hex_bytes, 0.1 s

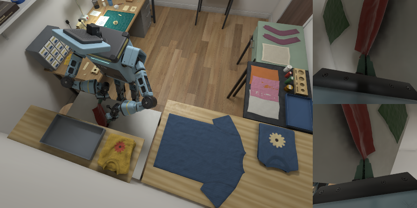R -652 1319 705, -52 78 -35, -69 -62 -37, 3. L -533 1319 501, -57 78 -27, 66 63 42, 2. Base. Camera 1382, -6 89 45, 100 7 0

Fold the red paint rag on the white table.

7FC7777F77F0801801F537FB88B7F3800800800FD4800800800
